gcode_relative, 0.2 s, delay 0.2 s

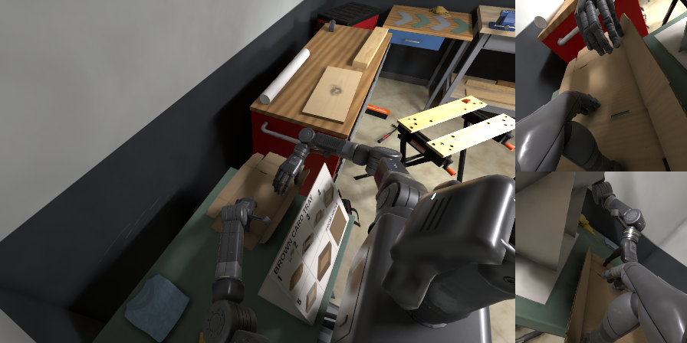R 351 -418 853, 2 38 -93, 17 91 37, 96, tips 16 -16 122, 21 106 124, 4 106 125, -13 107 122, -28 104 102. L 439 -238 816, 0 -2 -100, -23 97 -2, 96, tips 16 7 123, 21 -105 124, 3 -107 126, -12 -106 122, -28 -105 102. Base. Camera 167 184 1689, 31 -57 -76, -89 -46 -2

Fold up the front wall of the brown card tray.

T1 G91 G1 X10.4 Y-2.3 Z17.7
T1 M100 (thumb) -1.5 6.0 2.0
T2 G91 G1 X0.0 Y0.0 Z0.0 A0.0 B0.0 C0.0 S95.5
